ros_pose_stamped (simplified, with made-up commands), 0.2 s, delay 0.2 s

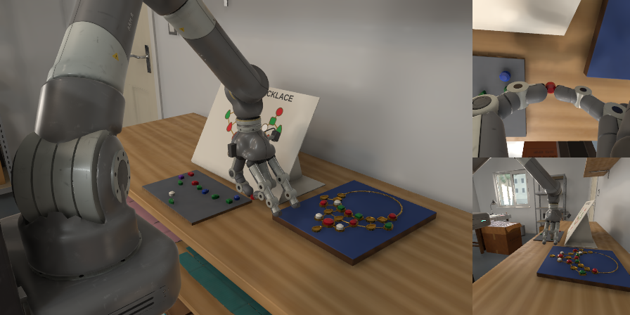R 550 196 845, 0 -7 -100, -2 -100 7, 9, tips 0 -18 158, 30 115 165, 0 14 160, -30 115 165. Camera -102 -517 1324, 60 71 -36, 76 -65 -3
pose: {position: {x: 0.5499, y: 0.1960, z: 0.8452}, orientation: {x: 0.999, y: -0.009, z: -0.002, w: 0.034}}
gripper: {position: 0.0086}
thumb: {thumb_x: 0.0000, thumb_y: -0.0177, thumb_z: 0.1578}
index: {index_x: 0.0303, index_y: 0.1148, index_z: 0.1649}
middle: {middle_x: 0.0000, middle_y: 0.0142, middle_z: 0.1597}
ring: {ring_x: -0.0303, ring_y: 0.1146, ring_z: 0.1651}

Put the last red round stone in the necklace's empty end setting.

pose: {position: {x: 0.6051, y: 0.1002, z: 0.8461}, orientation: {x: 0.999, y: -0.016, z: -0.002, w: 0.034}}
gripper: {position: 0.0048}
thumb: {thumb_x: 0.0000, thumb_y: -0.0159, thumb_z: 0.1569}
index: {index_x: 0.0303, index_y: 0.1153, index_z: 0.1646}
middle: {middle_x: 0.0000, middle_y: 0.0121, middle_z: 0.1587}
ring: {ring_x: -0.0303, ring_y: 0.1142, ring_z: 0.1654}
